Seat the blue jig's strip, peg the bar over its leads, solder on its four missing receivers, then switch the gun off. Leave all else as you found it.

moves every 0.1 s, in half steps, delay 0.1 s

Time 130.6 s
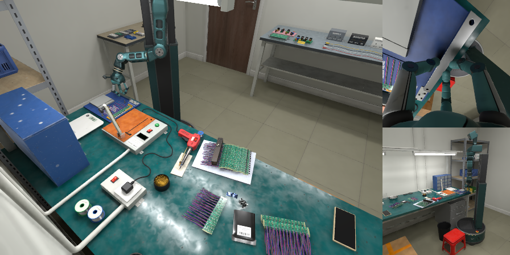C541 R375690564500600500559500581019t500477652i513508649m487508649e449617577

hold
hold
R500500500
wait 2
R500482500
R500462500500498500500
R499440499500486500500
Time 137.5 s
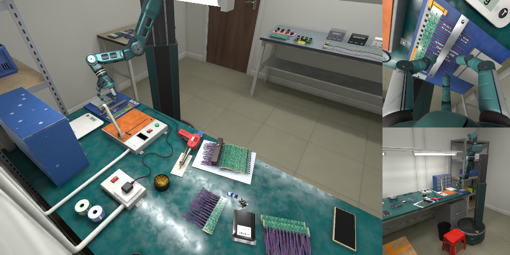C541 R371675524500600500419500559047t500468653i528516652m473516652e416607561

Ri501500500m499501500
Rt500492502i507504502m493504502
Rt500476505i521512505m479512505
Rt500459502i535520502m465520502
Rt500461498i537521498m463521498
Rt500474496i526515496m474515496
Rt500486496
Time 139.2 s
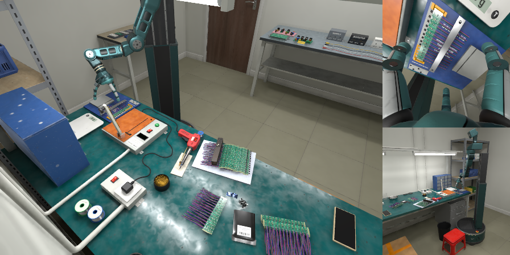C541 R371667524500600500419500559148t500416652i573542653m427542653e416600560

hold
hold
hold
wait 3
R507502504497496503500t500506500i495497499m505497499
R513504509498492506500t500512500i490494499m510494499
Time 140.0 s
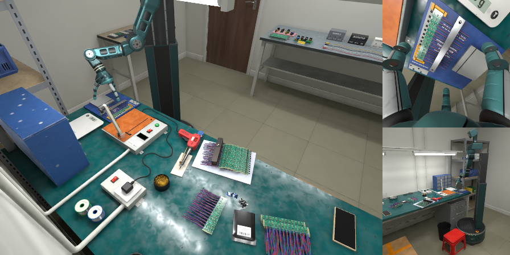C541 R371667524500600500419500559148t500416652i573542653m427542653e416599560

R516506512496490507500t500512500
R516506512496490507500t500509500i491495500m509495500
R516506512496490507500t500506500i490494500m510494500
R516506509496486507500t500505500i489494500m511494500
R513506509496482510500t500505500i490494500m510494500
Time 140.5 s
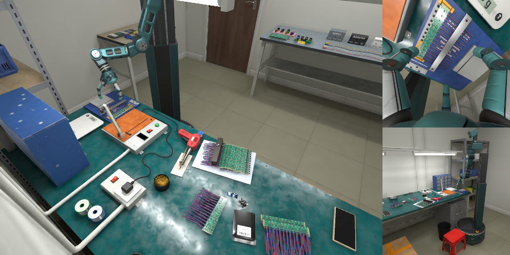C541 R375669527493600496414496550116t500432653i557533653m443533653e423603564

R513506509495480514500t500506500i490494500m510494500
R513504509495480514500t500507500i490494500m511494500
R515504508495478514500t500508500i490494500m510494500
R513506509497478516500t500509500i490494496m510494496
R513506509497478516500t500509500i490494491m510494491
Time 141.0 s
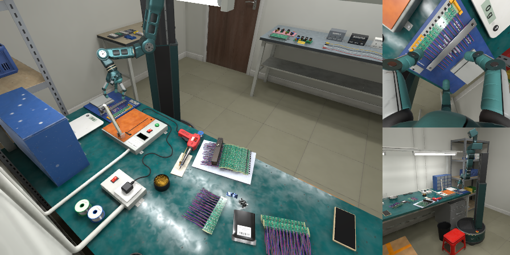C541 R378671529482598489407487533085t500442653i541524652m459524652e431606567

R513504509498478514500t500509500i490494487m510494487
R512504508498478514500t500511497i490494488m510494488
R512506508500480516500t500512492i490494493m509495493
R512506508500480516500t500512489i491495497m509495497
R512504508501478514500t500512487i491495499m509495499
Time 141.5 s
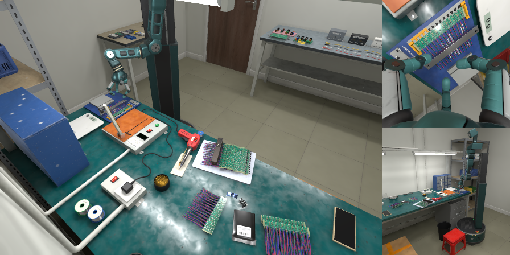C541 R381672531471594482405473514048t500460647i525514637m475514637e440608571

R512504508502478513500t500510491i489494499m511494499
R512504508504478514500t500508496i495497500m505497500
R510504506504478514500t500506499i495497500m505497500
R510506506504478514500t500505500
R510506506504478514500t500504500
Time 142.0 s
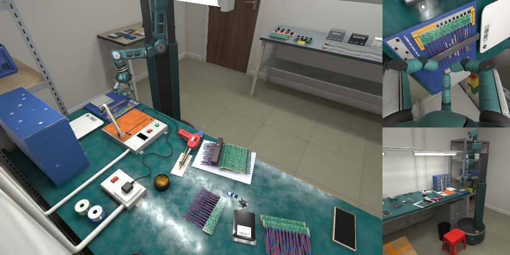C541 R384673533463590477408461493022t500475637i514508637m486508637e447609574

R510504509506478511500t500507500
R510504509509478511500
R510504506509476511500t500506500
R510504506509476511500t500500499i499499499m501499499
R512504508509478508500t500502498i495497497m505497497
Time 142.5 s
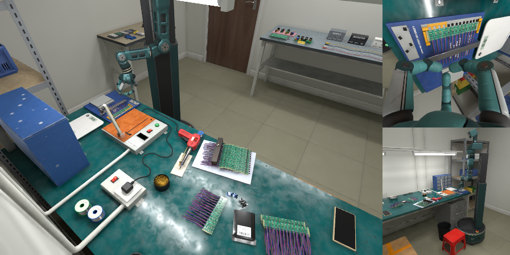C541 R387674535459587474417452471014t500483637i513507637m487507637e453609577

R510504506509478508500t500502500i499500500m501500500
R510504506512478508500t500502500i498499499m502499499
R510504506513478503500t500505498i495497497m505497497
R509504508513478503500t500501501i502501501m498501501
R509504508513478503500t500500501
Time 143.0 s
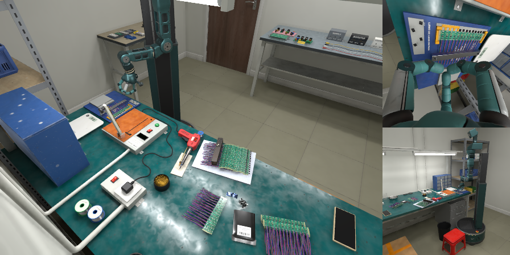C541 R389675537459587474427451452007t500486635i509505635m491505635e456609578

R510504506514478502500
R510504506513476501500
R510504506514476499500
R510504506514478496500
R509504505514478496500
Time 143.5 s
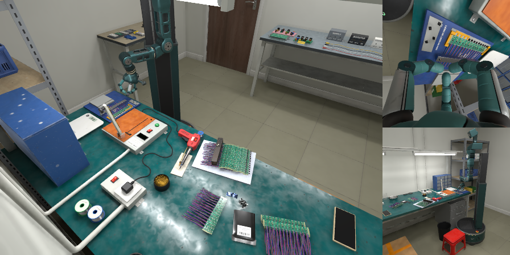C541 R392676539464590477442459429012t500486636i512507636m488507636e456609579

R507504507514478496500
R507504507514478496500
R509504505512478495500
R510504506514480493500
R510504506514480493500
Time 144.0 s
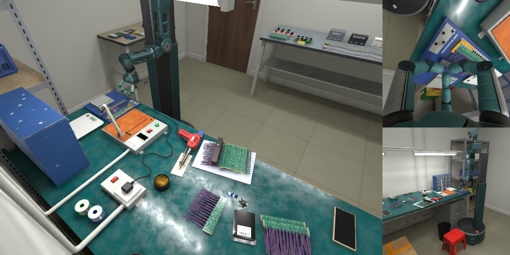C541 R395678541472594482458471414012t500486636i512507636m488507636e454609578

R509506505512478492500
R507508507514476491500
R510516509520462483500
R516528512525450474500
R512536508523454475500
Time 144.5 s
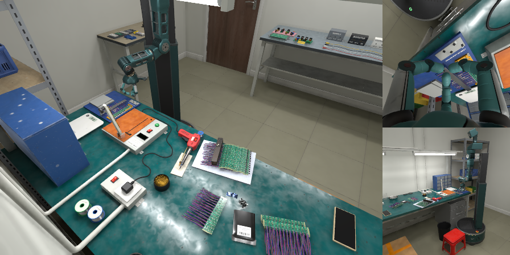C541 R398681544487599491482489402012t500486636i512507636m488507636e451609575

R506536502516466479500
R500524500508482488500
R500508500
hold
hold
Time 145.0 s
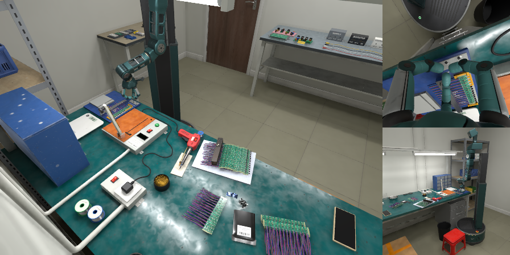C541 R400687544501600500502500400012t500486636i512507636m488507636e445609570

hold
hold
hold
hold
R500514500500502500500
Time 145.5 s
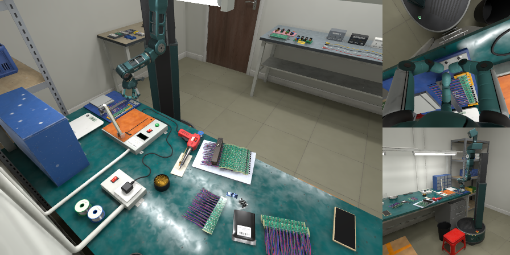C541 R400687544500600500502500400012t500486636i512507636m488507636e446609570

R500528500
R500530500500502500500
R500526500500502500500
R500516500
hold
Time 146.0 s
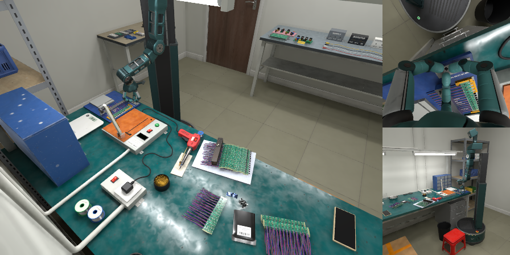C541 R400694545501600500500500400012t500486636i512507636m488507636e444608568

hold
hold
R500498500
R500496500
hold
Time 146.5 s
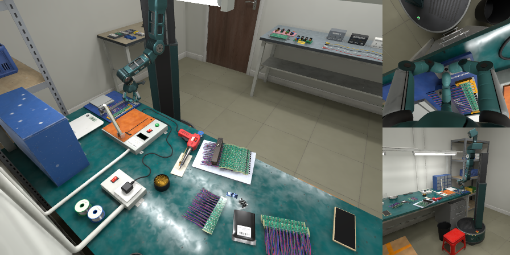C541 R400693545500600500500500400012t500486636i512507636m488507636e444608568

hold
hold
Rt500505500i496498500m504498500
hold
Rt500505500i496498500m504498500
Rt500504500i496497500m504498500
